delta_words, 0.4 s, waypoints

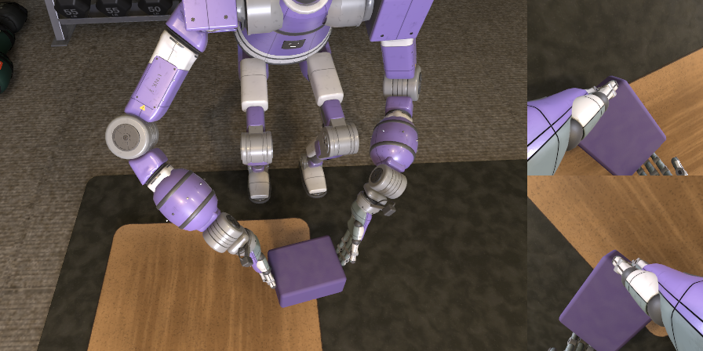R 44 992 584, 92 29 25, -27 96 -9, 30, tips 56 104 74, 26 144 95, 4 154 101, -18 145 97. L 138 988 622, -92 26 -29, -30 -95 8, 29, tips 56 -104 74, 27 -143 98, 5 -153 102, -18 -145 97. Camera 1233, -2 76 65, 100 2 0

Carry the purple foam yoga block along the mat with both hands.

R left 90 near 30 tipright 1 close 3t501500500i500499503m501495506r500500500 L left 100 near 40 tipleft 1 close 2t501500500i500499499m499506506r500501501
